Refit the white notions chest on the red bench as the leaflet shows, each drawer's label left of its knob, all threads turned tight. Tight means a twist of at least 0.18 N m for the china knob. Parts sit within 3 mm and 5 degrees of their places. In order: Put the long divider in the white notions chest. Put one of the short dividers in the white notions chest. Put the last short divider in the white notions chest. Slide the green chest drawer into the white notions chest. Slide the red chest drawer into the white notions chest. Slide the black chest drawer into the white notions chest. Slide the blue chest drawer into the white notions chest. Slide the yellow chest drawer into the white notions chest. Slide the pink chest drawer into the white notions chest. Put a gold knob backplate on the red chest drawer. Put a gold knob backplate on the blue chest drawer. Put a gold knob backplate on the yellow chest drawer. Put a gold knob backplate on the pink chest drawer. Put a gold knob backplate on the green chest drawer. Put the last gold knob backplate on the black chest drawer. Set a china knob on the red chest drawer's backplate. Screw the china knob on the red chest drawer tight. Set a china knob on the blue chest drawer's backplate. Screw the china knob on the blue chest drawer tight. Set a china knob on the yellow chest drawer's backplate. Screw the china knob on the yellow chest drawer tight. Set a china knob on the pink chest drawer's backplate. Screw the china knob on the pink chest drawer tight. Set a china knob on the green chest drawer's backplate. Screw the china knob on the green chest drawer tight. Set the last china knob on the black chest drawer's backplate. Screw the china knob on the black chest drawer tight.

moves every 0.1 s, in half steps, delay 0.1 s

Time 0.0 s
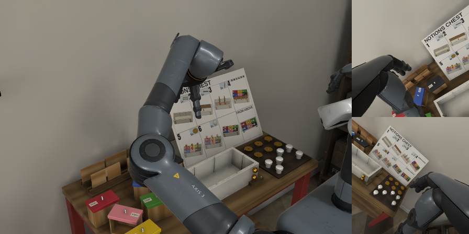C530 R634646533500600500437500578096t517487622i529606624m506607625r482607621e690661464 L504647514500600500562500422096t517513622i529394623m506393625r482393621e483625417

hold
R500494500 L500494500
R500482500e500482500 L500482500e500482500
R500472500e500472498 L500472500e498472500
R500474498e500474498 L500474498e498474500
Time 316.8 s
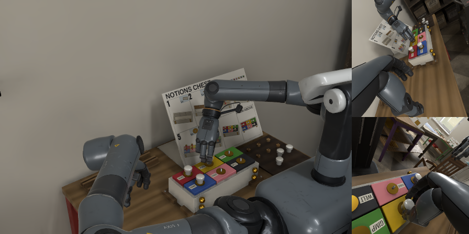C530 R527706535501600502456502410021t516529624i525566625m506565625r487540564e610643521 L468683459500600500455500411066t517494624i527412625m506412625r487460567e467625351

R502500498502592500500t501508498i500496499m500496499e582464493
R500500500502596500500t501509498r500500497
R500500500500592502500e559452484
R500500500500580502500r500501497
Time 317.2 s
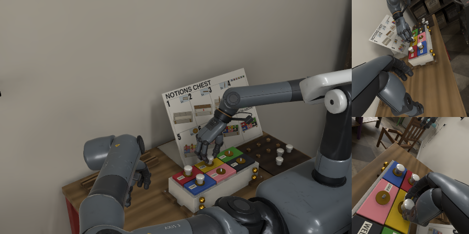C530 R528705536501600503409502458020t516529624i525566625m506565625r487540560e626636520 L468683459500600500455500411066t517494624i527412625m506412625r487460567e467625351

R500500500500568502500e521446483
R500500500500562502500
R500502500500560500500r500501499e504460486
R500502498500558500500
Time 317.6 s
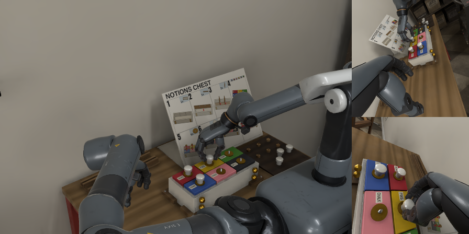C530 R527705535500600502400500508020t516529624i525566625m506565625r487541558e632625516 L468683459500600500455500411066t517494624i527412625m506412625r487460567e467625351

R498500498500556500500
R498500500500566502500
R498500502500582502500
R498500502500592502500e464512511
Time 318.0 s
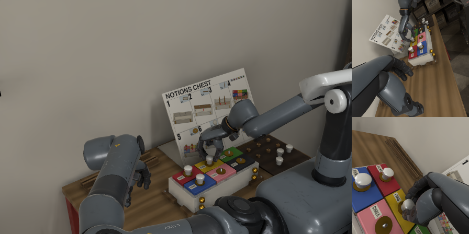C530 R527705535500600502415499553020t516529624i525566625m506565625r487542557e633625516 L468683459500600500455500411066t517494624i527412625m506412625r487460567e467625351

R496500502500596500500
R496500502500596500500
R498502502500596500500
R498502502500598500500e410502501
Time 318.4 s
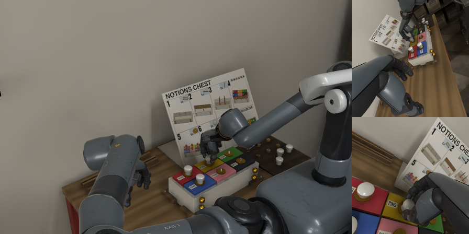C530 R527705535499600501471498596020t516529624i525566625m506565625r487542557e622627518 L468683459500600500455500411066t517494624i527412625m506412625r487460567e467625351

R498500502500598498500
R500500502500596498500
R500502500500596498500e422516490
R500502500500570498500
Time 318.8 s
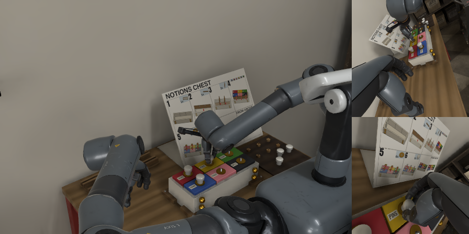C530 R527705535499600502543498590020t516529624i525566624m506565625r487542557e604629518 L468683459500600500455500411066t517494624i527412625m506412625r487460567e467625351

R498500500500532500500
Rt503509498m500496498r500501499
hold
Rt503508498
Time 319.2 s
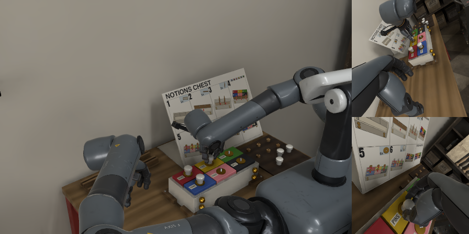C530 R527705535499600503562498578020t516529624i525566624m506565625r486543556e597630517 L468683459500600500455500411066t517494624i527412625m506412625r487460567e467625351

R500500500498496500500t501504499i500498499m500498499
R500500500498490500500t499500500i500500499m500500501r500499501
R500500500500470500500t499499500i500501500m500501500
R500500500500446500500t499498500i500502500m500502500
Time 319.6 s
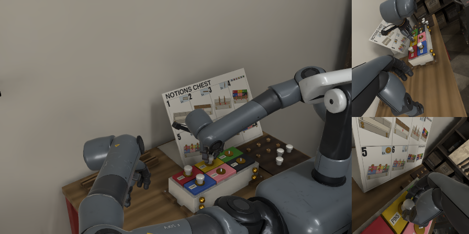C530 R527705535499600502557499582022t516528624i525567624m506566625r486543557e598630517 L468683459500600500455500411066t517494624i527412625m506412625r487460567e467625351

R498500500500424500500t500498500i500502501m500503500e556482506 L500500498
R500500500500406500500t500497500i500503500m500503500 L500500500
R502500498500398500500i500501500
R504500498500394500500t500498500m500502500r500499502e596494499
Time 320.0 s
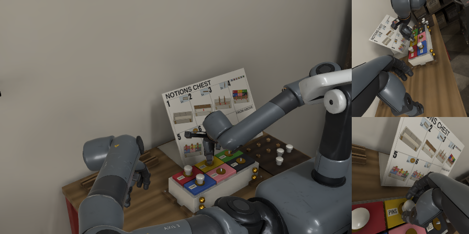C530 R526705535500600502499498600028t516525624i526570625m506569625r487542557e609628519 L468683459500600500455500411066t517494624i527412625m506412625r487460567e467625351

R504500500500394500500m500501500r500499505
R502498500498394502500t501500500r500498506
R500500500498402502500r500499506e558492488
R502502500498414500500r500500505e528476487
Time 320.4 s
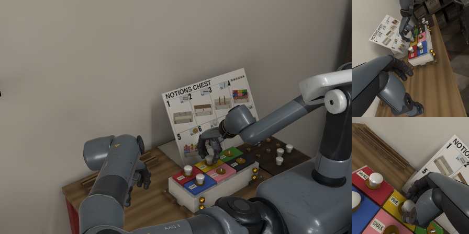C530 R527705535500600502428499569030t516524624i526570624m506570625r487540562e629627518 L468683459500600500455500411066t517494624i527412625m506412625r487460567e467625351

R502500502498422500500r500500503e506466488
R500498502500432502500
R500498504500442502500
R500500504500446500500e490506504
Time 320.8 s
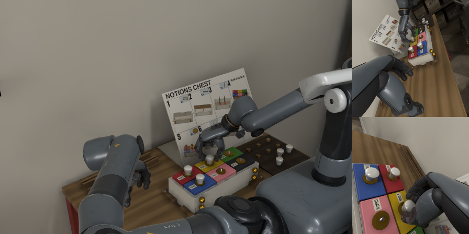C530 R527705535500600502402499520029t517524624i526570624m506570625r487540566e631621515 L468683459500600500455500411066t517494624i527412625m506412625r487460567e467625351

R500498500500444500500e500542514
R500500498500436498500e501572522
R502500500500426498500e489584524
R502500500500418500500
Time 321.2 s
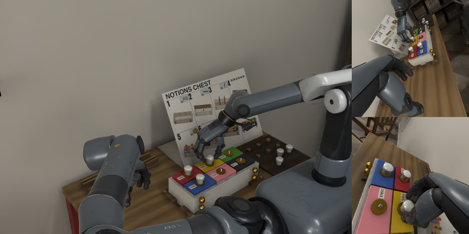C530 R527705535500600503403501475030t517524624i526570624m506570625r487540566e630629518 L468683459500600500455500411066t517494624i527412625m506412625r487460567e467625351

R500500500500406500500
R500500500500398500500e420540511
R500502500500394498500
R500500500500410498500
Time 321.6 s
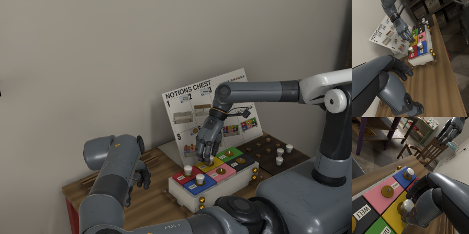C530 R528705536499600502443501418029t517524624i526570624m506570625r487540566e619641521 L468683459500600500455500411066t517494624i527412625m506412625r487460567e467625351

R500500500500452498500
R502500500502486498500
R504500500502498498500
R502500500
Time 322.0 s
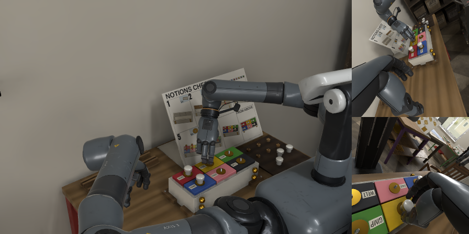C530 R528706535500600502472502404029t517524624i526570624m506570625r487540566e608645521 L468683459500600500455500411066t517494624i527412625m506412625r487460567e467625351

hold
Rt500505500i500496500m500495500
Rt500506500m500494500
Ri500496500m500494500
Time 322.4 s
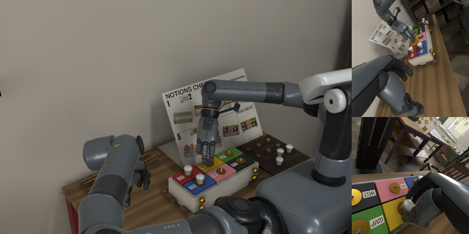C530 R528706535500600502472502404025t517526624i525568624m506568625r487540566e608645521 L468683459500600500455500411066t517494624i527412625m506412625r487460567e467625351

Rt500499500i500501500m500494500
Rt501504499i500499500m500498499
Rt501508498i500497499m500497498r500500498
R500500500500510500500m500498498r500500497e508492500
R500500500500536500500e532488503
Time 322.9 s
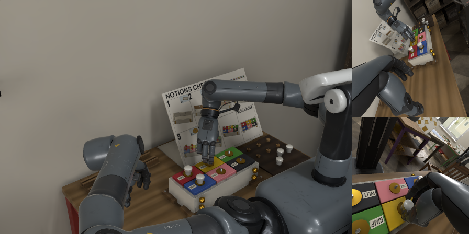C530 R528706535500600502472502404022t517527624i525567625m506565625r487540566e608645521 L468683459500600500455500411066t517494624i527412625m506412625r487460567e467625351

R500500500500562500500r500500497
R502500498500582500500r500500497e574476500
R502500500500592500500
R502500500500596502500m500497499r500501498
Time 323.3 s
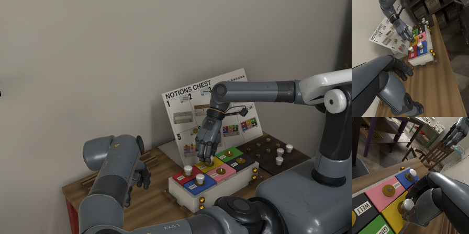C530 R527706535501600503435503424021t516528624i525567624m506565624r487540562e619641521 L468683459500600500455500411066t517494624i527412625m506412625r487460567e467625351

R500500500500592502500t501508498i500496499m500496499r500501498e561454484
R500500500500580502500r500501498e535446483
R500500500502568500500r500501498 L500500500
R500500500502564500500r500501498
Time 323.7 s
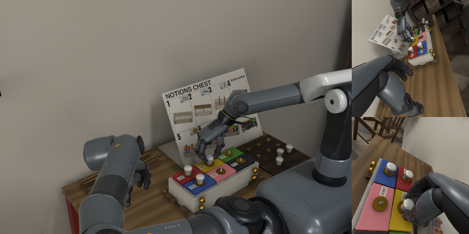C530 R528705536500600502402501481021t516528623i525567624m506564625r487541559e631631518 L468683459500600500455500411066t517494624i527412625m506412625r487460567e467625351

R498502498500562502500r500501498e506472490
R498502498500560502500
R498500498500562500500
R498500500500574500500
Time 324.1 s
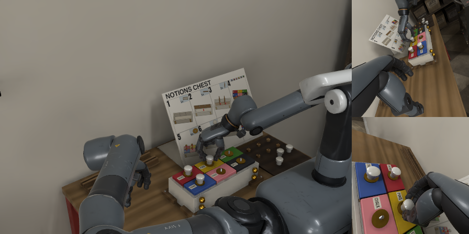C530 R527705535500600502404500527021t516528623i525566624m506564625r486542557e633626516 L468683459500600500455500411066t517494624i527412625m506412625r487460567e467625351

R498500502500588502500
R498500502500594502500e456512513
R496500502500596500500
R496500502502598500500
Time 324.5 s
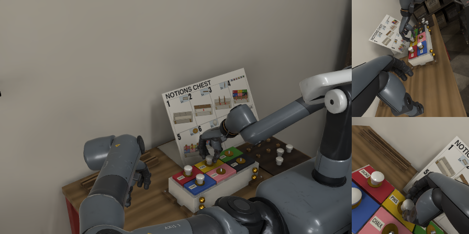C530 R527705535500600501437499578021t516528623i525566624m506564625r486543557e629629518 L469683459500600500455500411066t517494624i527412625m506412625r487460567e467625351

R498502502502598500500t503509499e414504505
R498502502500596498500
R498500502500596498500
R498502502500598498500e416514491
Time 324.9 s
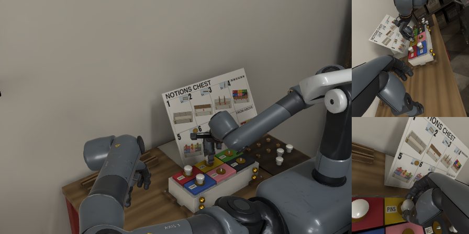C530 R527705535499600502505498600021t516528624i525566624m506564625r486543557e612631520 L468683459500600500455500411066t517494624i527412625m506412625r487460567e467625351

R500502502500592498500
R500500500500558498500
hold
R500502502
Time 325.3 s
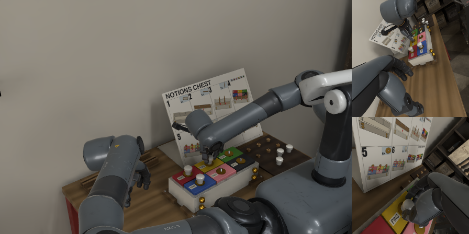C530 R527705535499600503561498579021t516528624i525566624m506564625r486543557e598634518 L468683459500600500455500411066t517494624i527412625m506412625r487460567e467625351

hold
Rt502507498i500497500m500497499
R500502502498494500500t501502500i500499500m500499500
R500500502498484500500t500499500i500501500m500501500
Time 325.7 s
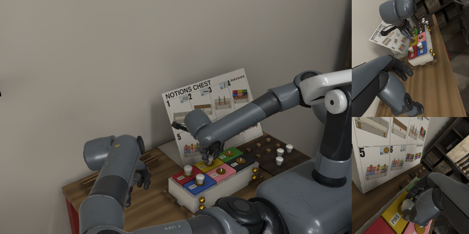C530 R527705535500600503562498578021t516528624i525566624m506564625r486543557e597634518 L468683459500600500455500411066t517494624i527412625m506412625r487460567e467625351

R500502500498460498500t500499500
R500502500500436498500t500498500i500502500m500502500e548486508
R500500500500416500500t500498500i500503500m500503500
R502500500498402500500t500497500m500504500e584482505
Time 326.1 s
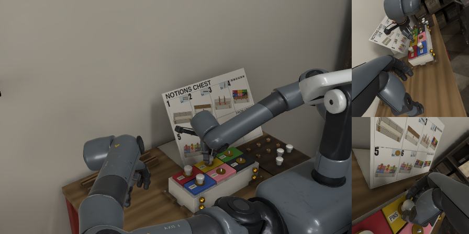C530 R526705535500600502537498593024t516526624i525568624m506566625r486543557e603632519 L468683459500600500455500411066t517494624i527412625m506412625r487460567e467625351

R502500498498396500500i500501500
R502498498500394500500t500498500i500499500r500499502
R502500500500394500500r500499505e588496491
R502500500498396500500t500500499r500498506
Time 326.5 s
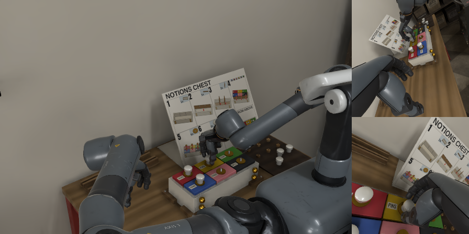C530 R527705535501600502462498592030t516523624i526570624m506569625r487542557e622630519 L468683459500600500455500411066t517494624i527412625m506412625r487460567e467625351

R500498502498406502500r500499506e550488488
R502500502498416502500i500501500r500499505e522472487
R502500502498424500500t500501500
R500498504500434500500r500500502
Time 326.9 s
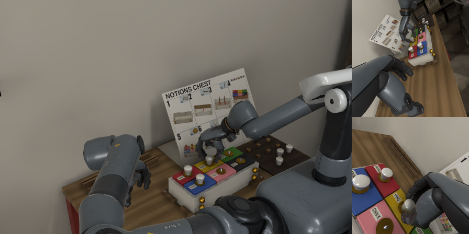C530 R527706535501600502410500544030t516523623i526569624m506570625r487540565e633627516 L468683459500600500455500411066t517494624i527412625m506412625r487460567e467625351

R498498504500440502500
R500498502500444500500e492516508
R500498500500438500500e495556518
R500500498500428500500e491580522
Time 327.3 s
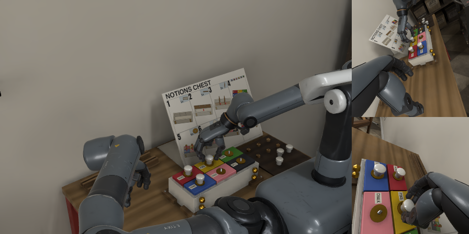C530 R527705536500600503400500499029t517524623i526570624m506570625r487540566e631625516 L468683459500600500455500411066t517494624i527412625m506412625r487460567e467625351

R502500500500420500500e477578519
R502500502500408500500
R500500500500398498500
R498500498500396498500e404530507
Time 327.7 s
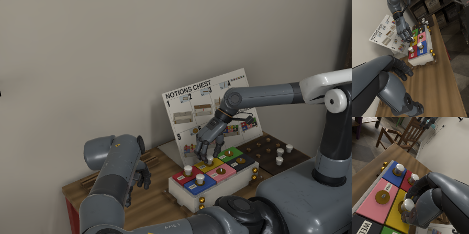C530 R528706536500600503418501442029t517524623i526570624m506570625r487540566e626641521 L469683459500600500455500411066t517494624i527412625m506412625r487460567e467625351

R498500500500402498500
R500500500500438498500
R502500500500478498500
hold
